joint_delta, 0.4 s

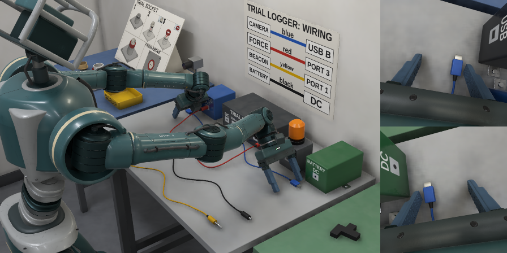R joints 75 11 -90 37 -130 95 120, 616 -276 16, 0 -61 -79, -100 -1 0, 81. L joints 73 14 -83 38 -136 95 116, 618 305 16, 0 60 -80, 100 0 0, 74. Torso joints 405. Base. Camera -324 -1304 1006, 45 75 -49, 84 -54 -6

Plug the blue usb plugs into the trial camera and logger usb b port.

R498501499498500497499446 L500497498492498497496449 B500500500
